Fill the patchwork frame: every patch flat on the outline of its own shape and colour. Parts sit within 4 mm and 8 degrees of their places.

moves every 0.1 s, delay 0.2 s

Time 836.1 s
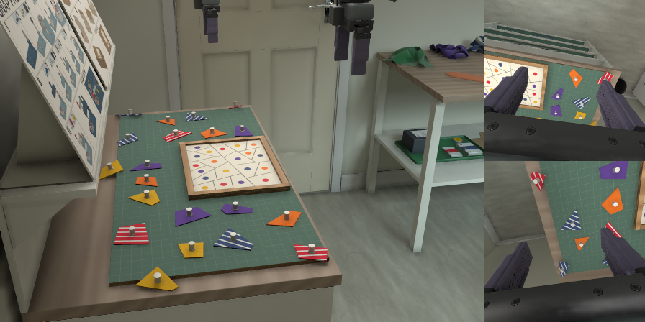C526 R476595652500600500518500402094e532546723 L556579522500600500518500402094e579440540

hold
B500503500
B500509500
B500519500
B500529500
B500537500
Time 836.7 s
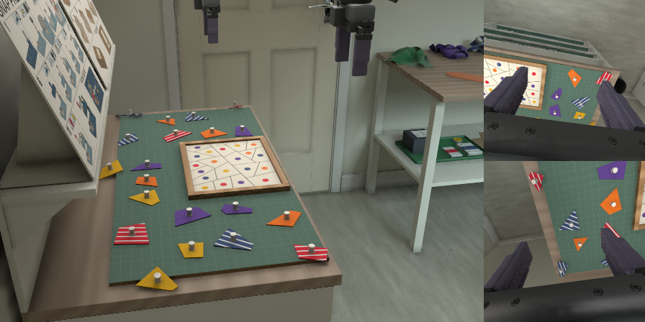C526 R477595647500600500518500402094e533546719 L557579517500600500518500402094e580440536

B500544500
B500551500
B500557500
B499562500
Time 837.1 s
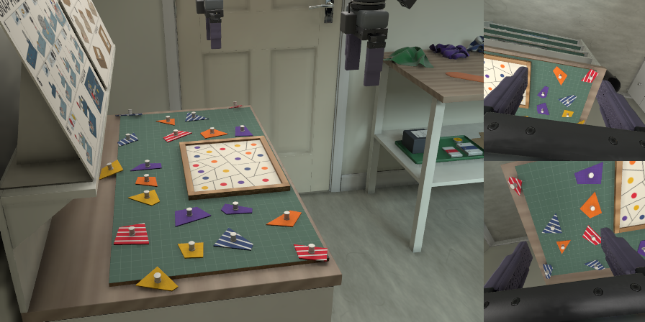C526 R480595629500600500518500402094e536546700 L560579499500600500518500402094e584440518

B499565500
B500567500
B500567500
B500566500
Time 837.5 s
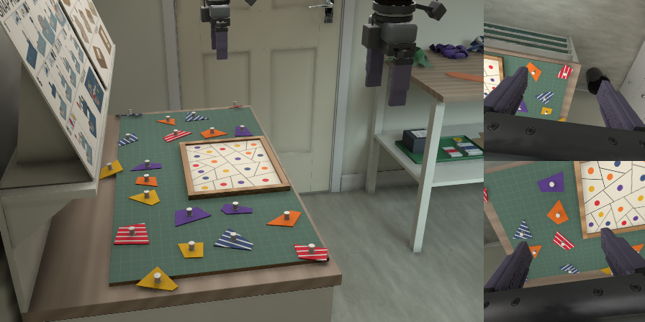C526 R485595601500600500518500402094e542546672 L565579471500600500518500402094e589440489

B500565500
B500562500
B500557500
B500550500
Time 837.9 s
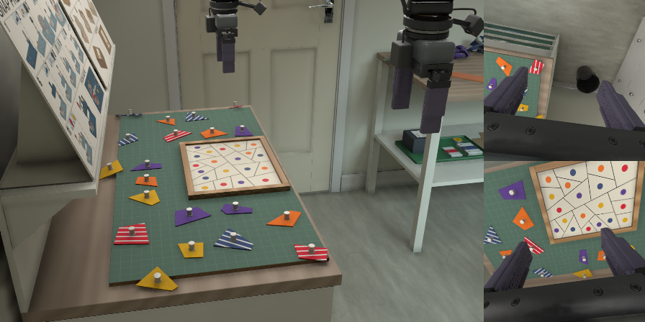C526 R491595569500600500518500402094e547546643 L571579439500600500518500402094e594440461

B500544500
B499537500
B499528500
B500519500
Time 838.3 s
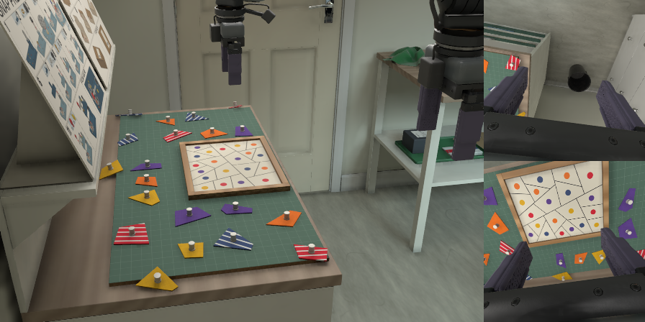C526 R494595552500600500518500402094e550546623 L574579422500600500518500402094e598440441

B500510500
hold
hold
hold
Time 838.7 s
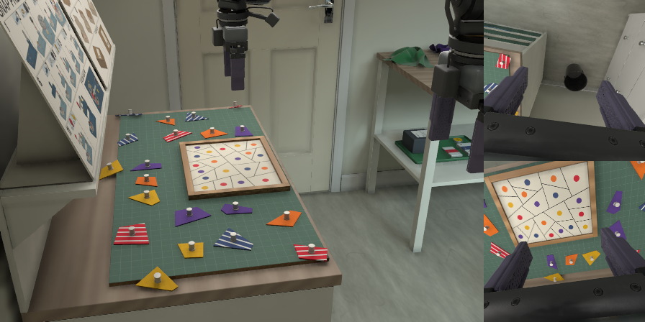C526 R495595547500600500518500402094e551546618 L576579417500600500518500402094e599440435

hold
hold
hold
R499500502501499501500 L498501502502499501500
R497499505502497504500 L494502506505498502500
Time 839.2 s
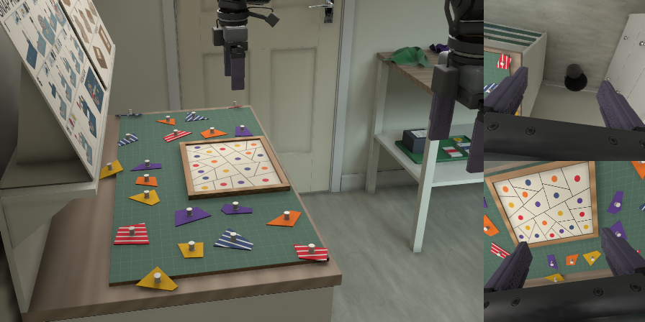C526 R495595547500600500518500402094e552546618 L575579417500600500518500402094e599440436

R492498511503492509500 L485505517513497505500
R487497518505486514500 L475507527521495509500
R484495524507481519500 L466507538529494512500
R483494528508478521500 L460504546534495513500
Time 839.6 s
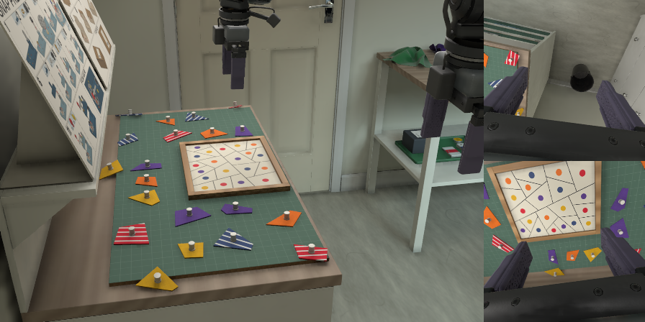C526 R493595551490599503527506404094e547546627 L571581422494599514521515403094e600444435

R484492532510475521500 L456501552538497514500
R487490534511474519500 L453497556540500515500
R489487538512474517500 L451492560540503516500
R490485541514474515500 L451488563539505517500
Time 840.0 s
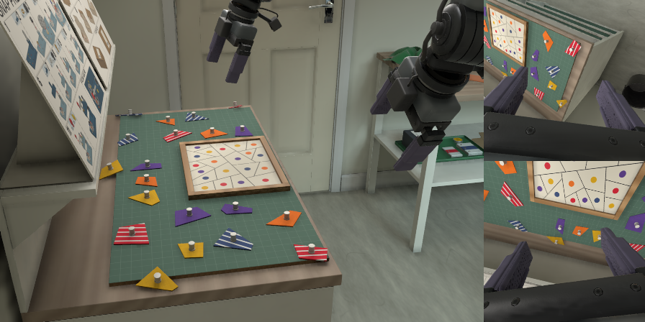C526 R486591563457590506553531421094e530539651 L552582443473575561518566427094e601464432

R491483543516475513500 L451484563533508515500
R492482542516477511500 L453481561525512513500
R491482540515478509500 L457480554515515511500
R491482537514478506500 L464483548505517509500
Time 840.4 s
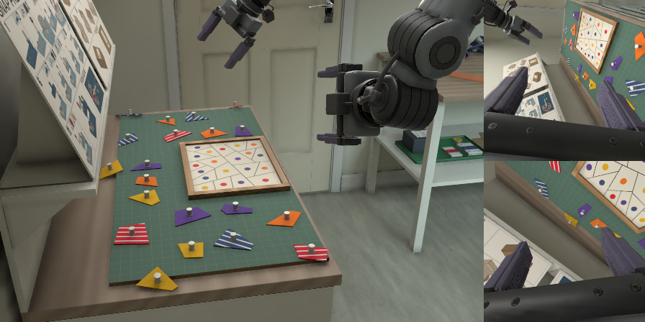C526 R482584582436576503567559455094e511519670 L530576470469525592493596471094e592491436

R495481524511476503500 L470485543497518509500
R499480508508474499500 L473486542491520510500
R501480500506474496500 L475486540485522512500
R502481497504474493500e502466522 L477484540480526516500
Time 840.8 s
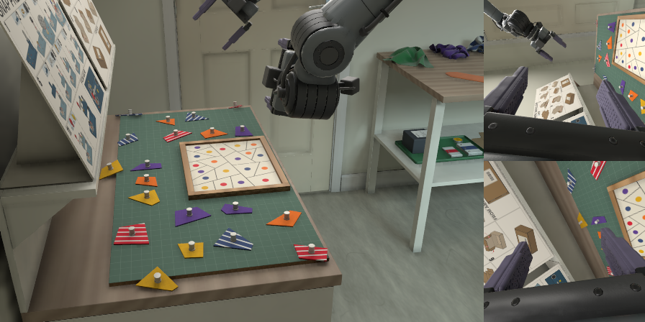C526 R478576595430571492571570492094e500495679 L514569491491517598473594481094e572493438

R501482496503475491500e505471522 L480484536477529520500
R501482497503477489500e504473516 L483484530476529523500
R502482499504480488500e500473508 L487485524476529524500
R502481501505484487500 L490485520478529524500
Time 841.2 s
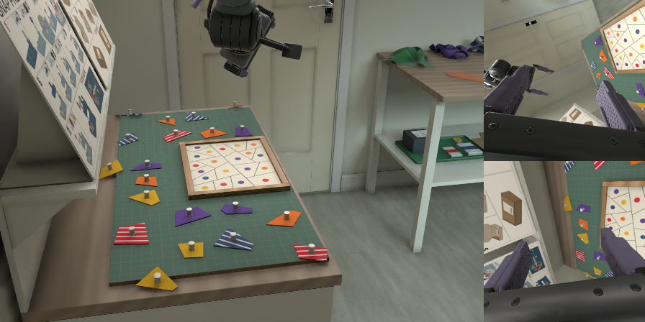C526 R479568594445579472575561526094e501481688 L505562508521549585440575472094e553482442

R502480504507488486500 L490484517479530524500
R503479507509492484500 L491484514479530525500
R504478508510496484500 L491484512481529524500e476470516
R504479508510499487500 L493486509484525520500e480474515
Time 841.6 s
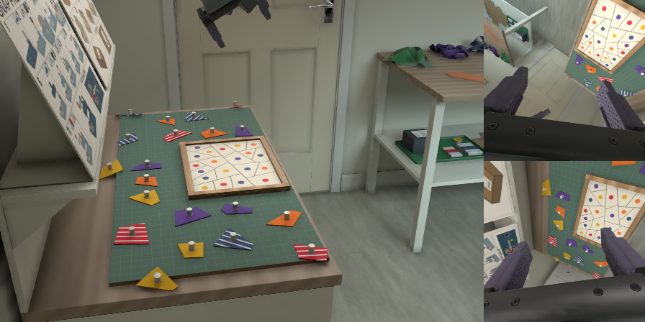C526 R480558596473592472578538550094e498470687 L499555517526586545406533491094e540470447

R503482507509500490500 L494489506488519515500
R502489505506501493500 L497494504493511509500
R501495502503501497500 L499497502497505504500
hold
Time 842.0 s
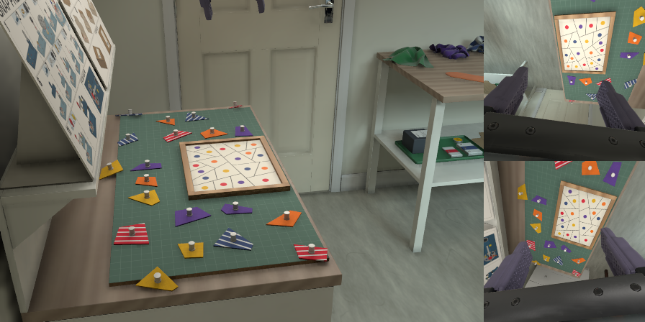C526 R482550600488598484582519554094e495462681 L497550520514597521402510516094e534461452

hold
hold
hold
hold
R500501500 L500501500
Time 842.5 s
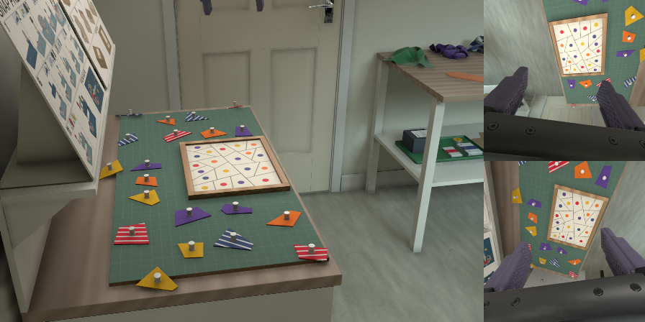C526 R482550600488598485582518554094e494462681 L497550520513597520402510517094e533461453

R500504500 L500504500
R500509500e499507499 L500509500e500508501
R500513499e500512499 L500513500e500514500
R500516500e500516499 L501516500e500517500
R500519500e500517500 L500518500e500517500
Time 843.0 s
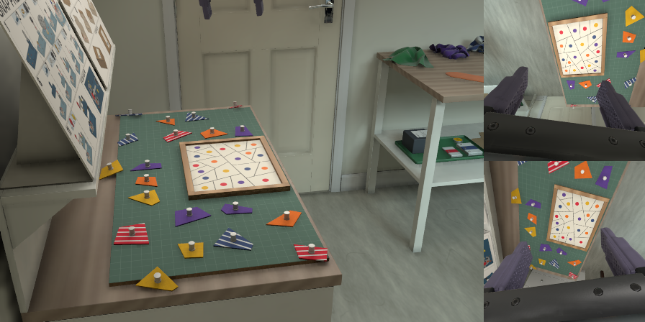C526 R482554600488598485582518554094e494465680 L497554520513597520402510517094e533465453

R499522500e500520499 L499522500e499520501
R500518500e500518500 L501519500e500518501
R500516500e501516500 L500516500e500516500
R500521500e500521500 L499520500e500521500
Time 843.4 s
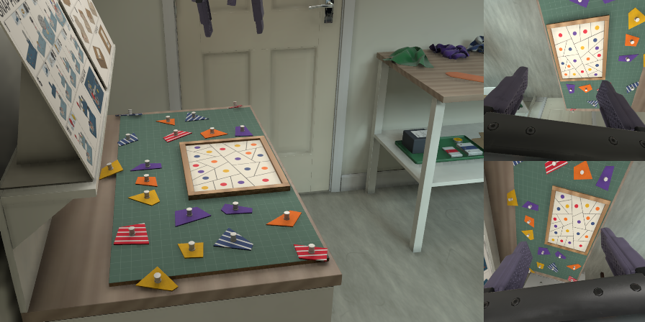C526 R482562600488598485582518554094e494473680 L497562520513597520402510517094e533473453

R501522500e500521500 L501522500e500521501
R500519500e500520500 L500520500e500520500
R500518500e501518499 L500518500e500519500
R500521500e500521500 L500520500e500521500
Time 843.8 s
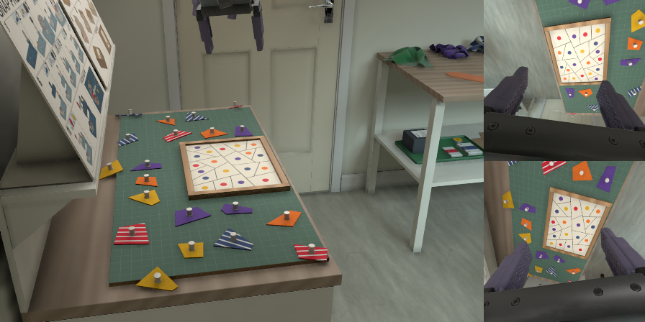C526 R482572600488598485582518554094e494482680 L497572520513597520402510517094e533482453

R500519500e500519499 L500518500e500519500
R500517500e500518500 L500517500e500517500
R500515500e501516500 L500516500e500516500
R500518500e500518500 L500519500e500519500
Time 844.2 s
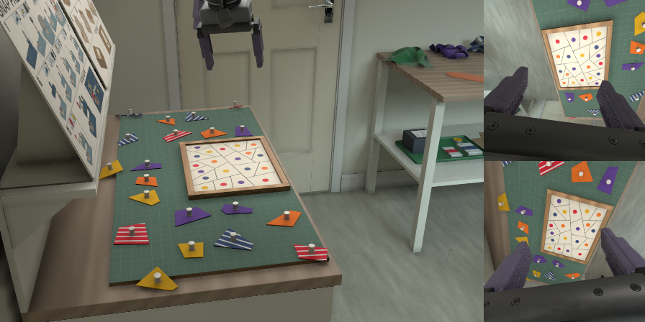C526 R482580600488598485582518554094e494490680 L497579520513597520402510517094e533490453

R500520500e500520500 L500520500e500520500
R500519500e500519500 L500519500e500519500
R500519500e500519500 L500518500e500518500
R500517500e500517500 L500517500e500517500
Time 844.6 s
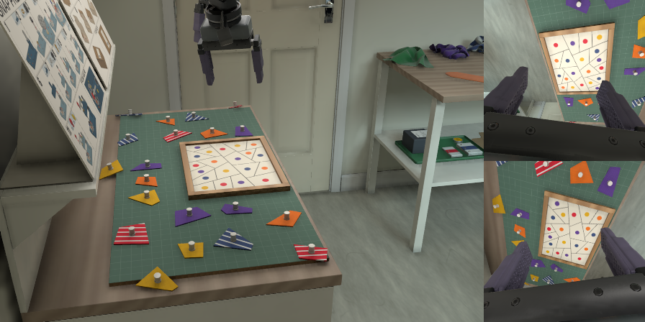C526 R482588600488598485582518554094e494499680 L497588520513597520402510517094e533499453

R500515500e500516500 L500515500e500515500
R500515500e500515500 L500515500e500515500
R500515500e500515500 L500515500e500515500
R500514500e500514500 L500515500e500515500
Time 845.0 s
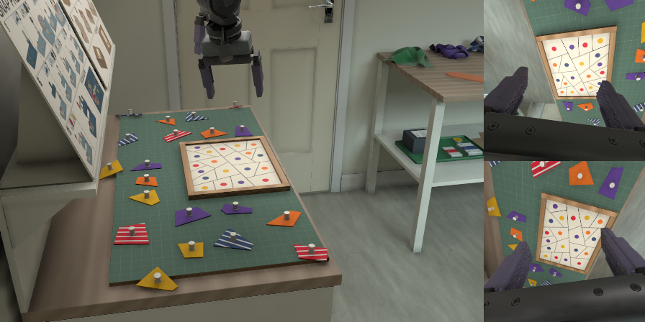C526 R482595600488598485582518554094e494506680 L497595520513597520402510517094e533506453

R500514500e500514499 L500514500e500514500
R500516500e500516500 L500516500e500516500
R500518500e500518500 L500517500e500517500
R500516500e500516500 L500516500e500517500
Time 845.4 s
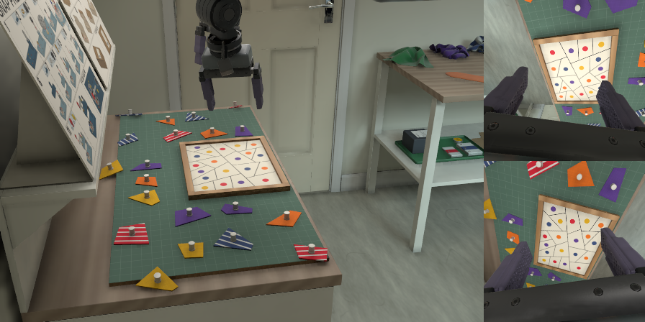C526 R482602600488598485582518554094e494513680 L497602520513597520402510517094e533513453

R500515500e500515500 L500515500e500515500
R500515500e500515500 L500515500e500514500
R500515500e500515500 L500515500e500514501
R500516500e500517500 L500517500e500517500
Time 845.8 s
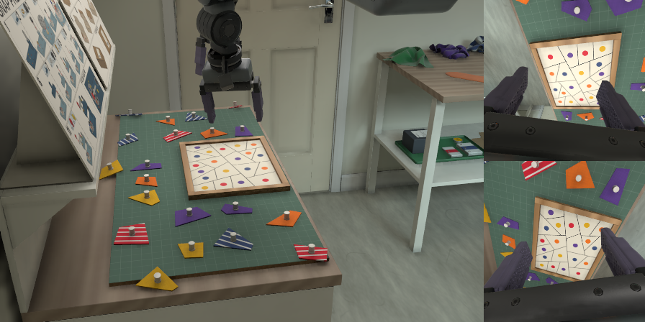C526 R482609600488598485582518554094e494520680 L497609520513597520402510517094e533519453

R500516500e500516499 L500516500e500517500
R500516500e500516500 L500516500e500517500
R500517500e501517500 L500517500e500517500
R500520500e500520500 L500519500e500519500
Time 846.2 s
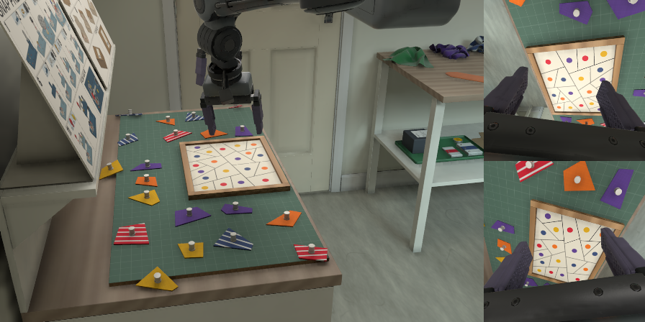C526 R482616600488598485582518554094e494527680 L497616520513597520402510517094e533527453

R500520500e500520500 L500520500e500521500
R500518500e500519500 L500519500e500520500
R500515500e501516500 L500515500e500516500
R500512500e500514500 L500511500e501513500
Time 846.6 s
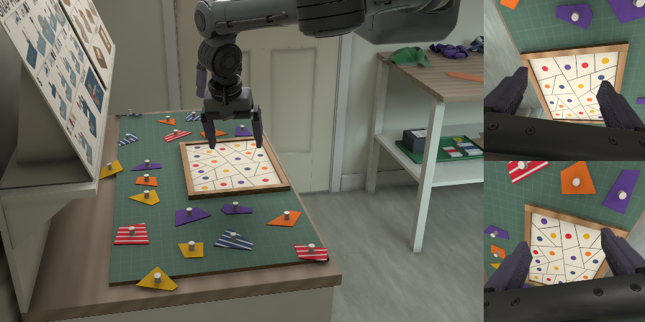C526 R482625600488598485582518554094e494536680 L497625520513597520402510517094e533536453

R500508500e500510501 L500508500e501510499
Le500504500
hold
hold
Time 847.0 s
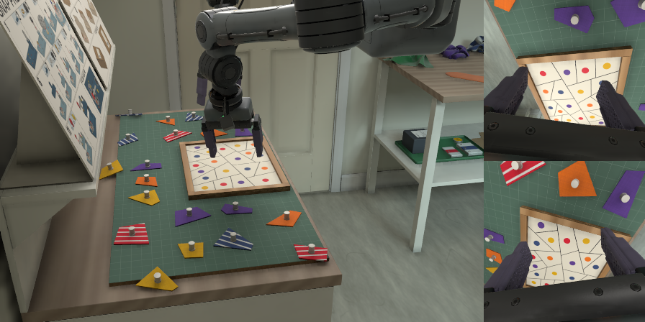C526 R482628600488598485582518554094e494540681 L497628520513597520402510517094e533540453

hold
R500501500
R500501500500500500460 L500501500500500500460
R499505502501501499460 L500505498499500500460
R498512505501501499460 L500512496498499501460
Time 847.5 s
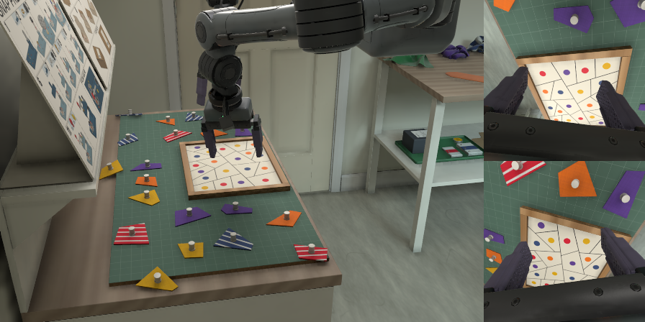C526 R482628600488598485582518554094e494540680 L497628520513597520402510517094e533540453

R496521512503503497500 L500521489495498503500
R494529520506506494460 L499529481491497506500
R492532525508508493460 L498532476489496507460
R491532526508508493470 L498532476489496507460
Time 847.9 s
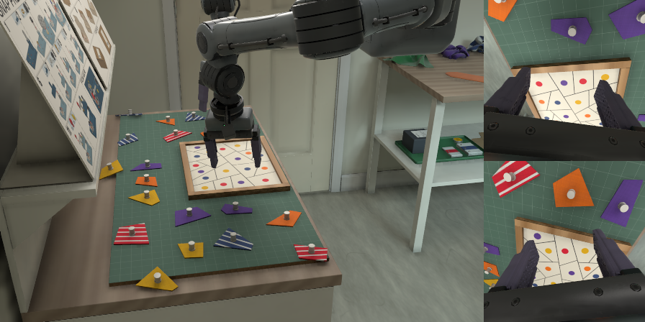C526 R480637605493599491586511550060e494544680 L497637515508599513401507514073e533543453

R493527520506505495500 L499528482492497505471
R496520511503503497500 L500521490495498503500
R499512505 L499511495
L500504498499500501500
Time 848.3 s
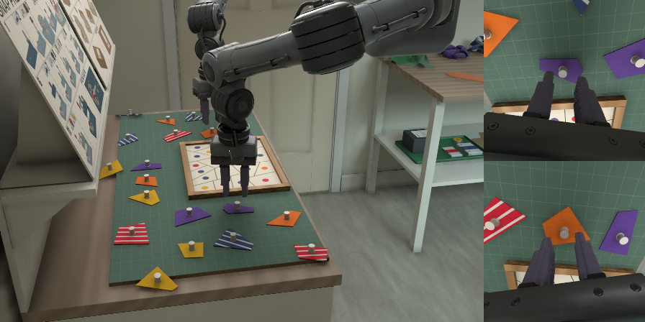C526 R477649614501600500590500543030e493549678 L496649507501600501400501509029e533548453

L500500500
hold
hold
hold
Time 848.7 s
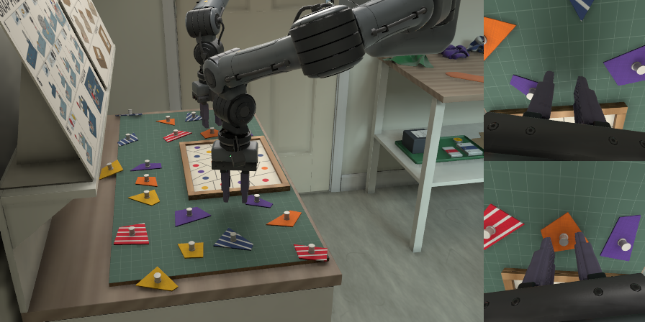C526 R477650614501600500590500543030e493549678 L496650507500600500400500509029e533548453

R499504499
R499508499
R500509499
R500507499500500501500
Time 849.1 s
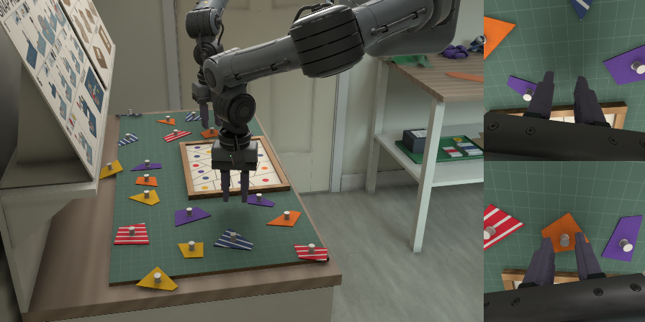C526 R477652614501600500590499543030e493550678 L496650507500600500400500509029e533548453

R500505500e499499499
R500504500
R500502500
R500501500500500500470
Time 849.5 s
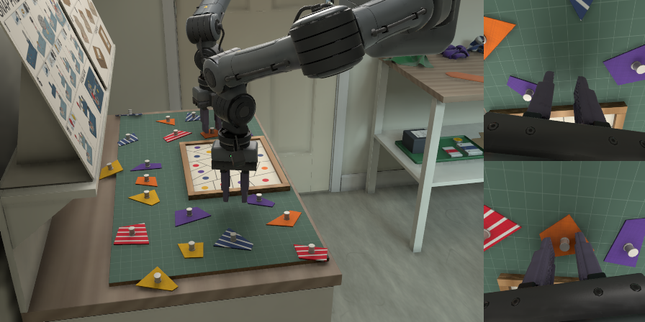C526 R477654614500600500590500543030e492551677 L496650507500600500400500509029e533549453

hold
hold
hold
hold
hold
